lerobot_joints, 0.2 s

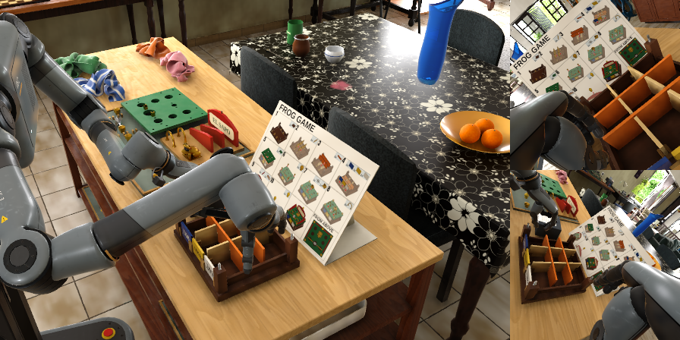R joints 14 61 6 94 91 -86 -47, 536 -427 283, -1 1 -100, 56 83 0, 96, tips 17 -13 122, 29 106 123, 6 107 125, -18 107 121. L joints 29 13 -69 100 -8 -95 86, 471 -62 132, 4 2 -100, -98 -19 -4, 17, tips 17 -30 123, 25 -64 125, 6 -64 125, -13 -40 67. Torso joints 768. Base. Camera 326 -1125 983, 23 78 -58, 96 -29 -1
{"right_j1.pos": 14.1, "right_j2.pos": 61.3, "right_j3.pos": 5.7, "right_j4.pos": 94.0, "right_j5.pos": 90.8, "right_j6.pos": -86.0, "right_j7.pos": -46.7, "right_grip.pos": 100, "right_thumb_x.pos": 16.9, "right_thumb_y.pos": -12.7, "right_thumb_z.pos": 121.9, "right_index_x.pos": 29.1, "right_index_y.pos": 106.0, "right_index_z.pos": 123.5, "right_middle_x.pos": 5.6, "right_middle_y.pos": 107.0, "right_middle_z.pos": 124.6, "right_ring_x.pos": -18.0, "right_ring_y.pos": 106.9, "right_ring_z.pos": 121.1, "left_j1.pos": 29.4, "left_j2.pos": 13.3, "left_j3.pos": -68.8, "left_j4.pos": 100.0, "left_j5.pos": -7.7, "left_j6.pos": -94.6, "left_j7.pos": 86.1, "left_grip.pos": 17, "left_thumb_x.pos": 17.1, "left_thumb_y.pos": -30.4, "left_thumb_z.pos": 123.4, "left_index_x.pos": 25.0, "left_index_y.pos": -63.6, "left_index_z.pos": 124.6, "left_middle_x.pos": 5.6, "left_middle_y.pos": -63.5, "left_middle_z.pos": 125.0, "left_ring_x.pos": -13.1, "left_ring_y.pos": -39.9, "left_ring_z.pos": 66.7, "t1.pos": 768.2, "forward.pos": 0.0, "left.pos": 0.0, "turn_left.pos": 0.0}

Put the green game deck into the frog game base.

{"right_j1.pos": 14.1, "right_j2.pos": 61.4, "right_j3.pos": 5.7, "right_j4.pos": 94.0, "right_j5.pos": 90.7, "right_j6.pos": -86.0, "right_j7.pos": -46.7, "right_grip.pos": 100, "right_thumb_x.pos": 16.8, "right_thumb_y.pos": -12.7, "right_thumb_z.pos": 121.9, "right_index_x.pos": 29.1, "right_index_y.pos": 105.9, "right_index_z.pos": 123.5, "right_middle_x.pos": 5.6, "right_middle_y.pos": 107.0, "right_middle_z.pos": 124.6, "right_ring_x.pos": -18.0, "right_ring_y.pos": 106.8, "right_ring_z.pos": 121.1, "left_j1.pos": 25.5, "left_j2.pos": 20.9, "left_j3.pos": -65.2, "left_j4.pos": 106.4, "left_j5.pos": -7.7, "left_j6.pos": -92.7, "left_j7.pos": 83.5, "left_grip.pos": 17, "left_thumb_x.pos": 16.3, "left_thumb_y.pos": -30.7, "left_thumb_z.pos": 123.5, "left_index_x.pos": 25.5, "left_index_y.pos": -63.6, "left_index_z.pos": 124.6, "left_middle_x.pos": 5.6, "left_middle_y.pos": -63.6, "left_middle_z.pos": 125.0, "left_ring_x.pos": -13.1, "left_ring_y.pos": -39.9, "left_ring_z.pos": 66.8, "t1.pos": 768.2, "forward.pos": 0.0, "left.pos": 0.1, "turn_left.pos": 0.0}
